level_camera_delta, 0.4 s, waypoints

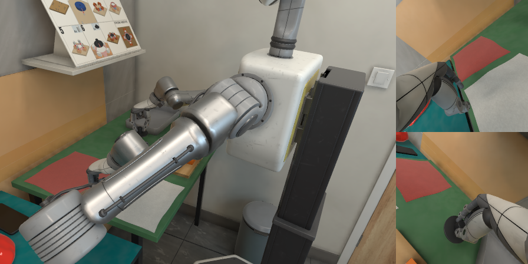R -205 591 1131, -1 100 0, -99 -1 10, 13, tips 16 35 134, 26 65 136, 6 63 135, -11 46 60. L -242 614 723, 1 100 0, 94 0 -35, 23, tips 14 -24 134, 16 -78 135, 7 -47 80, -11 -44 71. Base. Camera 696, 5 46 89, 100 -10 0

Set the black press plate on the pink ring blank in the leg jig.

R633492445499500499487t501521493i497486495m500493498r500500500 L500500500500500500499t500500500i500500500m500500500r500500500 B500500500
